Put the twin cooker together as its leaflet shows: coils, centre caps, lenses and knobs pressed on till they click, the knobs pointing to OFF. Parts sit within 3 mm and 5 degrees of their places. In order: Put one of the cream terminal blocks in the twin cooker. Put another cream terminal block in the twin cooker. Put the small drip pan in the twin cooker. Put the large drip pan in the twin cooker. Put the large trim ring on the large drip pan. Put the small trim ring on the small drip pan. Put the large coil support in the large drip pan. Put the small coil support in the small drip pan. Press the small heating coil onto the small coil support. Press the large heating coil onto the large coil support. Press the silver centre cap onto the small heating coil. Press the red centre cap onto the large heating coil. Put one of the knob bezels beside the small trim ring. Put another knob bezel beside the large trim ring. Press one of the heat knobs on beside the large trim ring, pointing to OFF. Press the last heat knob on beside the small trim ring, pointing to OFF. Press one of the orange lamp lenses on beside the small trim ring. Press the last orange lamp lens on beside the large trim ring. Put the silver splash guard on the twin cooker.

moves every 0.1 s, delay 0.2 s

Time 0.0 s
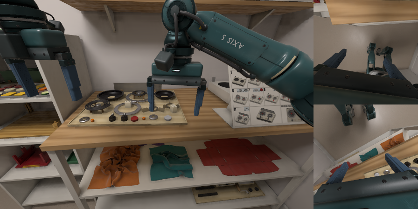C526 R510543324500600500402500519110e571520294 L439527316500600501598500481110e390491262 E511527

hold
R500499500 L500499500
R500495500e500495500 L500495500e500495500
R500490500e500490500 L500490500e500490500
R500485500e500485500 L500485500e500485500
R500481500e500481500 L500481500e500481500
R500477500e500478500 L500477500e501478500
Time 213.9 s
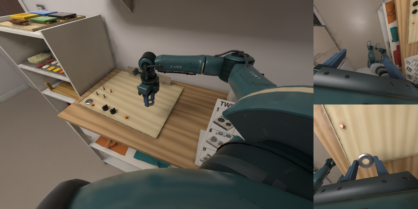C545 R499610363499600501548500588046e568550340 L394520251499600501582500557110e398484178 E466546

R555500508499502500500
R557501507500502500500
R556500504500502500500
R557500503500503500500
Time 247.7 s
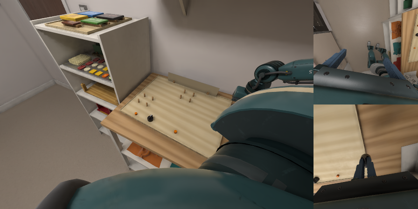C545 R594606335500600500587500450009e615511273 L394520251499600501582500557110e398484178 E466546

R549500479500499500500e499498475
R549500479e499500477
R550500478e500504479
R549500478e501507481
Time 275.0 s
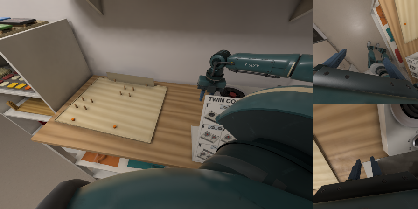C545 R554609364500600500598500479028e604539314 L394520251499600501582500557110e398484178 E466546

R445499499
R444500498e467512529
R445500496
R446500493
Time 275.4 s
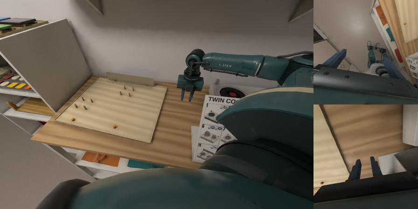C545 R527609365500600500597500478028e591546327 L394520251499600501582500557110e398484178 E466546

R447501490500501501500
R447500489
R446499488
R446499486
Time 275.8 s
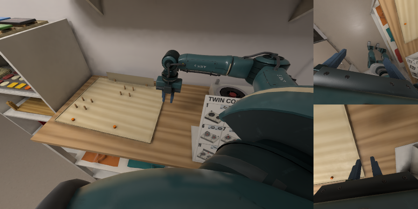C545 R507609362500600500597500477028e575550337 L394520251499600501582500557110e398484178 E466546

R448500486e454504513
R448501485
R447500485500501500500
R447500484
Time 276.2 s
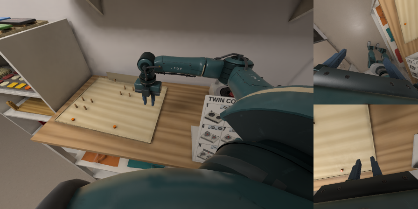C545 R484609356500600500597500477028e555553342 L394520251499600501582500557110e398484178 E466546

R447501485
R448504486
R450512486
R456524487
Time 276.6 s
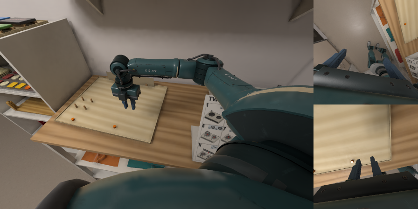C545 R458609349500600500597500476028e532555342 L394520251499600501582500557110e398484178 E466546

R467535491
R480540495
R491536498
R497526499
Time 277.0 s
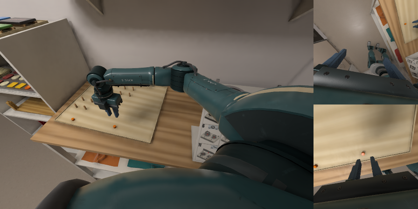C545 R443623345500600500597500476028e517561337 L394520251499600501582500557110e398484178 E466546

R500515500
R500506500
hold
hold
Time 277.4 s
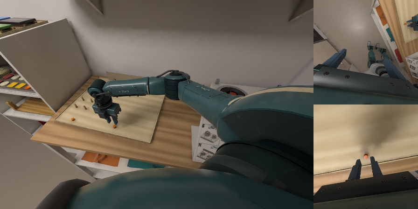C545 R442630344500600500597500476028e516564335 L394520251499600501582500557110e398484178 E466546

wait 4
R500505500
R500511500500501500500
R501516499
R500516500
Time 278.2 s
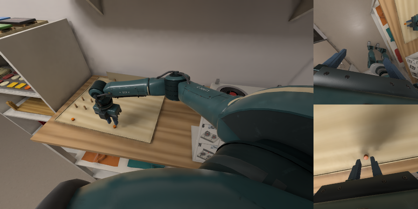C545 R442633344500600500597500475028e516565335 L394520251499600501582500557110e398484178 E466546

R500514500
R500510500
R500505500
hold
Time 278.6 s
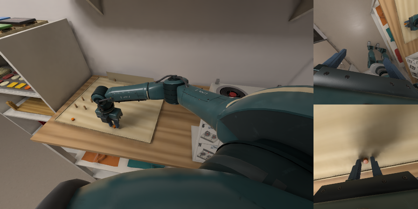C545 R442638344500600500597500475028e515567334 L394520251499600501582500557110e398484178 E466546

R500500500
R500500500500500500480
hold
hold
hold
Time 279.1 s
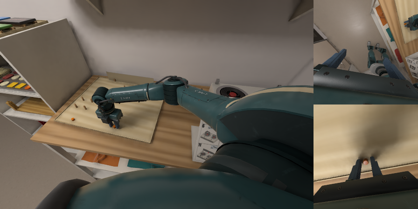C545 R442639344500600500597500475016e515568333 L394520251499600501582500557110e398484178 E466546

hold
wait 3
R500492500
R500482500
R501468501
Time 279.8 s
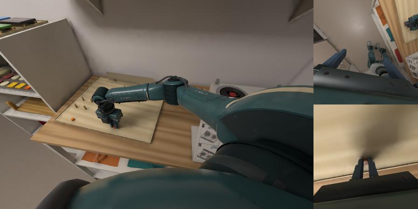C545 R442637344500600500597500475015e515567334 L394520251499600501582500557110e398484178 E466546

R505459501
R513454503
R523456506
R536464511499499500500
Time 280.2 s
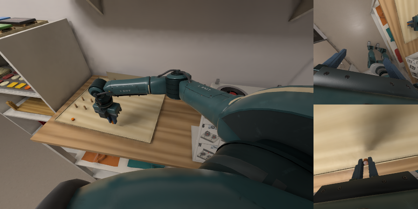C545 R445621345499600501597501475015e520560338 L394520251499600501582500557110e398484178 E466546

R545476513
R551488515
R552496515500499499500
R554500515
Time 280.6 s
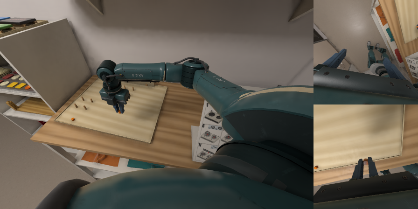C545 R460610349499600500597501476015e538555343 L394520251499600501582500557110e398484178 E466546

R553501515
R554501515
R553500515
R554500515500499500500e545488488
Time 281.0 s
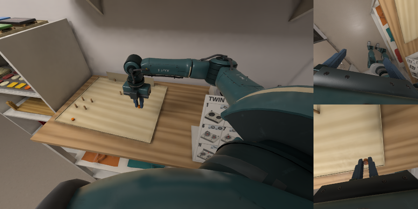C545 R486610356500600500597500477015e559553341 L394520251499600501582500557110e398484178 E466546

R553501513
R554500512
R554500510
R554500509
